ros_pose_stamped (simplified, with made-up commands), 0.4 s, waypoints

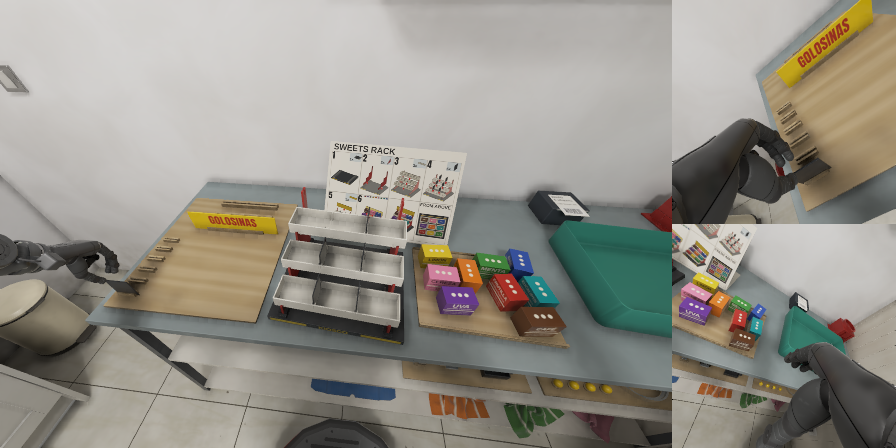R 166 -477 292, 0 0 -100, 95 -30 0, 96, tips 15 -12 123, 21 106 124, 4 106 125, -13 107 122, -28 104 102. L 395 622 98, 0 0 -100, -100 1 0, 15, tips 15 -32 125, 23 -62 125, 6 -62 126, -10 -40 66, -22 -39 60. Base. Camera 84 9 611, 73 7 -68, 9 -100 0
right_pose: {position: {x: 0.1659, y: -0.4768, z: 0.2918}, orientation: {x: 0.805, y: 0.593, z: 0.000, w: 0.002}}
right_gripper: {position: 0.0960}
right_thumb: {thumb_x: 0.0150, thumb_y: -0.0121, thumb_z: 0.1231}
right_index: {index_x: 0.0211, index_y: 0.1057, index_z: 0.1242}
right_middle: {middle_x: 0.0040, middle_y: 0.1064, middle_z: 0.1253}
right_ring: {ring_x: -0.0125, ring_y: 0.1068, ring_z: 0.1216}
right_little: {little_x: -0.0282, little_y: 0.1044, little_z: 0.1022}
left_pose: {position: {x: 0.3954, y: 0.6225, z: 0.0978}, orientation: {x: 0.705, y: -0.710, z: 0.001, w: 0.001}}
left_gripper: {position: 0.0150}
left_thumb: {thumb_x: 0.0153, thumb_y: -0.0320, thumb_z: 0.1246}
left_index: {index_x: 0.0235, index_y: -0.0620, index_z: 0.1251}
left_middle: {middle_x: 0.0061, middle_y: -0.0620, middle_z: 0.1255}
left_ring: {ring_x: -0.0100, ring_y: -0.0401, ring_z: 0.0661}
left_little: {little_x: -0.0216, little_y: -0.0392, little_z: 0.0600}
base: {forward: 0.0000, left: 0.0000, turn_left: 0.000}

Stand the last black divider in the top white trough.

right_pose: {position: {x: 0.1659, y: -0.4768, z: 0.2918}, orientation: {x: 0.805, y: 0.593, z: 0.001, w: 0.001}}
right_thumb: {thumb_x: 0.0149, thumb_y: -0.0120, thumb_z: 0.1231}
right_index: {index_x: 0.0211, index_y: 0.1056, index_z: 0.1243}
right_middle: {middle_x: 0.0039, middle_y: 0.1063, middle_z: 0.1253}
right_ring: {ring_x: -0.0126, ring_y: 0.1067, ring_z: 0.1216}
right_little: {little_x: -0.0282, little_y: 0.1043, little_z: 0.1022}
left_pose: {position: {x: 0.3958, y: 0.6209, z: 0.0609}, orientation: {x: 0.705, y: -0.710, z: 0.000, w: 0.002}}
left_gripper: {position: 0.0154}
left_thumb: {thumb_x: 0.0154, thumb_y: -0.0317, thumb_z: 0.1247}
left_index: {index_x: 0.0235, index_y: -0.0622, index_z: 0.1252}
left_middle: {middle_x: 0.0061, middle_y: -0.0624, middle_z: 0.1250}
left_ring: {ring_x: -0.0098, ring_y: -0.0402, ring_z: 0.0666}
left_little: {little_x: -0.0214, little_y: -0.0393, little_z: 0.0601}
base: {forward: 0.0000, left: -0.0001, turn_left: 0.000}
